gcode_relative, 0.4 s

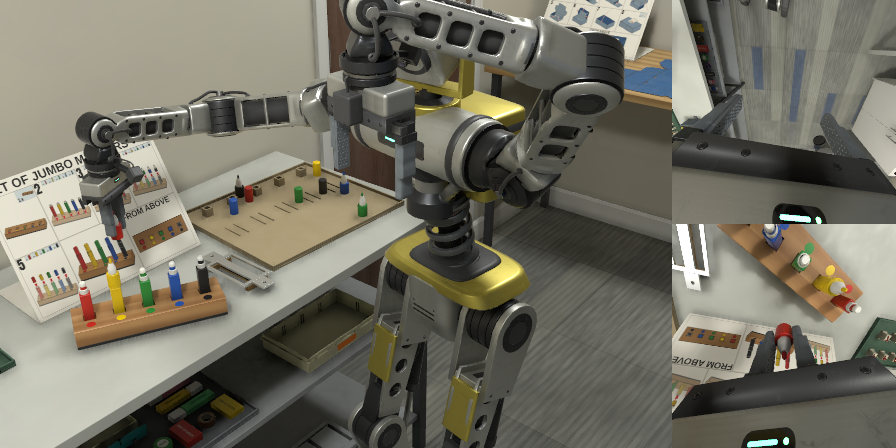R 476 -454 184, 0 0 -100, 83 56 0, 24. L 389 259 516, 0 0 -100, 0 100 0, 110. Base. Camera 971 969 935, -52 -71 -47, -79 61 -4

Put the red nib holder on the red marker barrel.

T1 G91 G1 X78.0 Y44.9 Z-5.6 A-0.3 B-0.1 C19.8 S0.0
